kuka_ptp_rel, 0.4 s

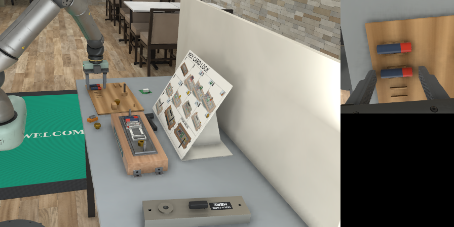R joints -8 39 38 106 -32 46 -32, 446 301 28, 0 0 -100, 100 7 0, 66. Torso joints 511. Base. Camera 286 -1308 656, 29 86 -43, 96 -29 6

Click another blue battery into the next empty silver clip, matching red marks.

PTP_REL {A1 -0.16, A2 0.22, A3 -0.20, A4 -0.14, A5 -0.14, A6 0.06, A7 0.13}
GRIP(25.7)
